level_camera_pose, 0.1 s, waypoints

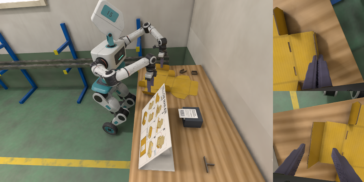R 65 727 877, 0 100 1, 36 -1 93, 70. L 207 763 1251, 2 100 4, 36 -4 93, 2. Base. Camera 820, -4 65 76, 100 7 0
R516682469500600501536499593070 L552691563502600504536496593002 B500500500

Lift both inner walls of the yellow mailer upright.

R516690469500600500536500593070 L552691563502600504537496593000
